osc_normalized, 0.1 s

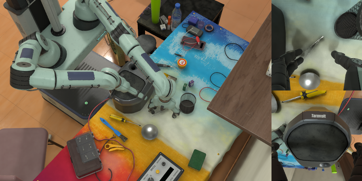R 544 -89 826, 0 42 -91, -100 1 0, 152, tips 0 -118 157, 15 119 160, -15 119 160. L 758 -64 720, 0 0 -100, 96 26 0, 91, tips 0 58 177, 15 -55 178, -15 -56 178. Camera 1104 -688 2341, -30 35 -89, 82 58 -4

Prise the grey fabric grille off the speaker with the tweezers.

[0.000, 0.000, 0.000, 0.000, 0.000, 0.000, -1.00, 0.000, 0.000, 0.000, 0.000, 0.000, 0.000, 0.000, 0.000, 0.000, -0.002, 0.011, -0.005, 0.000, 0.001, -0.084, 0.03, 0.000, -0.024, 0.000, 0.000, 0.025, -0.013, 0.000, 0.017, -0.013]
